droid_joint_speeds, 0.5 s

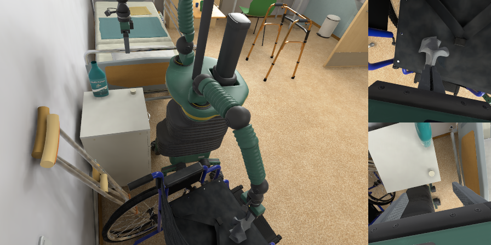R joints -1 0 0 103 0 76 1, 406 -191 1083, 0 0 -100, 0 -100 0, 110. L joints 94 70 -16 78 32 26 -111, -73 730 652, -4 17 -99, 26 -95 -17, 3. Torso joints 573. Base. Camera 419 992 1708, -23 -64 -73, -97 24 10

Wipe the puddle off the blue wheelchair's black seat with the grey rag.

[0.00, 0.00, 0.00, 0.00, 0.00, 0.00, 0.00, 0.00, 0.15, -0.05, 0.29, 0.48, 0.03, -0.51, -0.21, 0.95, 0.000, 0.000, 0.000, 0.000]
